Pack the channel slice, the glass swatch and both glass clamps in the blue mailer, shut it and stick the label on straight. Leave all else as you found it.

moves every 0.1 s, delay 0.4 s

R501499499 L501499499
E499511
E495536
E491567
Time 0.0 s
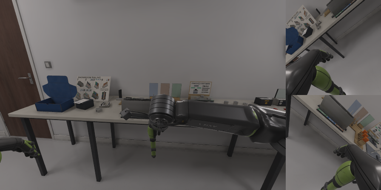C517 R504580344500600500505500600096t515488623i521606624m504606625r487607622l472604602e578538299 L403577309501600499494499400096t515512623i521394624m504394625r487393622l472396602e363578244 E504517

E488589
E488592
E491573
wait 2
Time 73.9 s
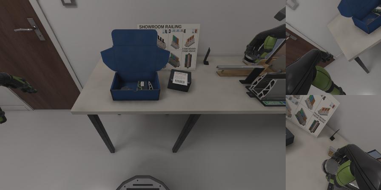C545 R614557366500600500504500600036t514522624i521572625m504574625r487574622l473570609e618537272 L398566306501600499500499400096t515512623i521394624m504394625r487393622l472396602e361568238 E500545

R448506501500494500500e495497507
R449506501500494500500e493494509
R450506500500494500500
R449506500500494501500
R449506501500494501500
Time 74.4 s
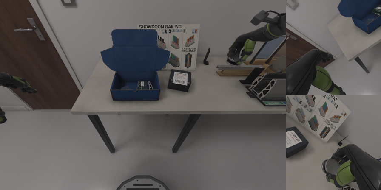C545 R591560366500600500495500600036t514522624i521572625m504574625r487574622l473570609e616537275 L398566306501600499500499400096t515512623i521394624m504394625r487393622l472396602e361568238 E500545

R449506501500494500500
R449506500500494500500e484494518
R450505500500494500500e482494519
R450506500500494500500t504539484e480495520
R450506501501494501500e478496521
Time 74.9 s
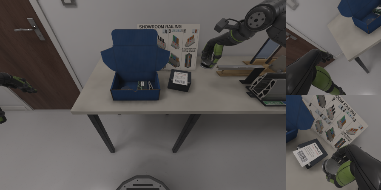C545 R563565367500600500483500599036t514522624i521572625m504574625r487574622l473570609e610536283 L398566306501600499500499400096t515512623i521394624m504394625r487393622l472396602e361568238 E500545

R450506501501494501500e476496521
R450506500500494500500e473496521
R450506500500495500500e471496520
R450506500500495500500
R451505500500494500500
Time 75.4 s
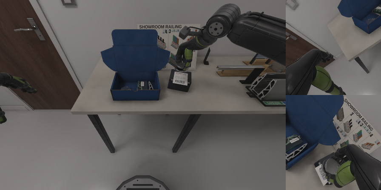C545 R534569368500600500472500596036t516522624i521572625m504574625r487573622l473570609e599533294 L398567306501600499500499400096t515512623i521394624m504394625r487393622l472396602e362568238 E500545

R450506500501494501500
R450506501501494501500e464500516
R451506500500494500500e462499514
R454504500500495500500e463502512
R457504500501495501500e464503510
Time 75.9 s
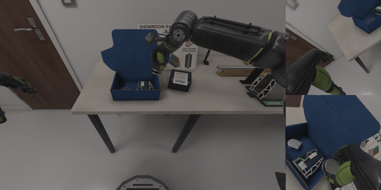C545 R506573368500600500462500592036t516522624i521572625m504574625r487573622l473570609e581532305 L398566306501600499500499400096t515512623i521394624m504394625r487393622l472396602e362568238 E500545

R462504500501495500500t501539484m500487496r501493498e467503507
R466504500500496500500e469503505
R470502500500497501500
R476502499501497500500
R487500499501498500500
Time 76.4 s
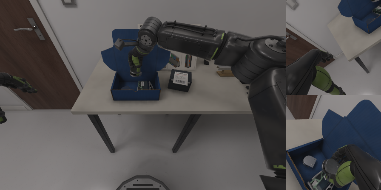C545 R481577368501600500452501588036t516522624i521572625m504574625r487573622l473570609e561533311 L398566306501600499500499400096t515512623i521394624m504394625r487393622l472396602e362567238 E500545

hold
hold
hold
hold
hold
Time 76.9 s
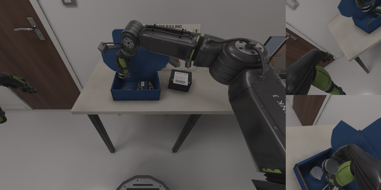C545 R470579369501600500449500586036t516522624i521572625m503573625r487573621l473570609e552535312 L399567306501600499500499400096t515512623i521394624m504394625r487393622l472396602e362567238 E500545

R501512499
R501525499
R501531499
R500529499
R500526498e499511502
R501521498e500508501
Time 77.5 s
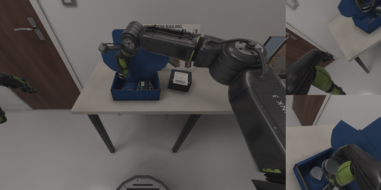C545 R470583369500600500449500586036t516522624i521572625m503573625r487573621l473570609e552538313 L398566306501600499500499400096t515512623i521394624m504394625r487393622l472396602e362567238 E500545

R501515498e499507501
R501511499e498506501
R501504499
hold
Rt500539485m501488497r501495499
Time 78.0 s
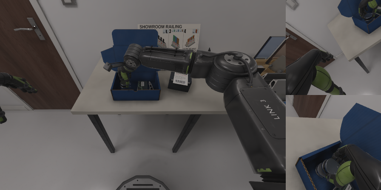C545 R470598368500600500449500586036t516522624i521572625m503573625r487573621l473570609e553544314 L398566306501600499500499400096t515512623i521394624m504394625r487393622l472396602e362567238 E500545

hold
R501498499
hold
hold
hold
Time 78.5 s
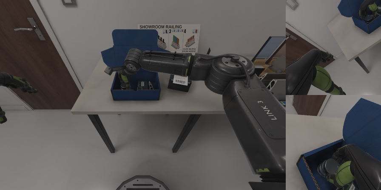C545 R470600369500600500449500586036t516521624i521572625m504573625r488573621l473570609e552545314 L399567306501600499500499400096t515512623i521394624m504394625r487393622l472396602e362567238 E500545

R501498499
hold
hold
hold
Rt501538486i499481495r500495499
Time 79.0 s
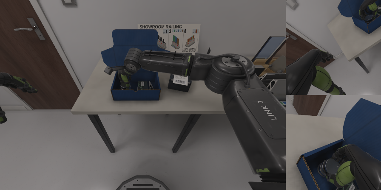C545 R470599368501600500449500586036t515522624i521572625m504573625r488573621l473570609e552544314 L398566306501600499500499400096t515512623i521394624m504394625r487393622l472396602e362567238 E500545

R501500499t500519495i499491498m500494498r500497500
R501502500t500499500i500501500m500500501r500501500
Rt500498500i500502500m500502500r500502500l500503500
Rt500496500i500504500m500504500r500505500l500505500
Rt500488500i500511500m500512500r500511500l500515500
Rt500488500i500513500m500512500r500509500l500512500
Rt500493500i500508500m500505500
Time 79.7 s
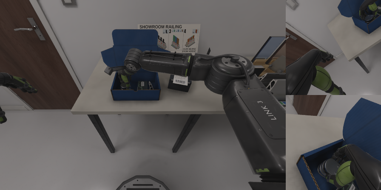C545 R470600369501600500449500586040t516519624i521574625m504575625r488574621l473570609e552545314 L398566306501600499500499400096t515512623i521394624m504394625r487393622l472396602e362567238 E500545

R501499499t500499500i500501500l500504500
Ri500497500
Rt500501500
R501491499t500501500
R501478499
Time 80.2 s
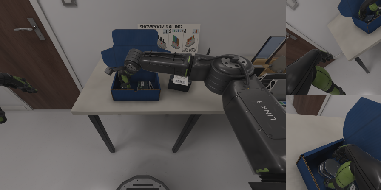C545 R470600369500600500449500586061t515508624i521585625m504584625r488584621l472586609e552545314 L398566306501600499500499400096t515512623i521394624m504394625r487393622l472396602e362567238 E500545

R501466499
R501459499
R501459499
R501462499e495481496
R501466499e494482496
R501469499e495485496
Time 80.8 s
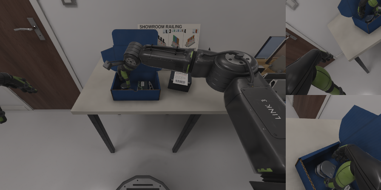C545 R470590369500600500449500586059t515509624i521584625m504584625r488584621l472587609e552539314 L398566306501600499500499400096t515512623i521394624m504394625r487393622l472396602e362567238 E500545

R501478499
hold
hold
hold
hold
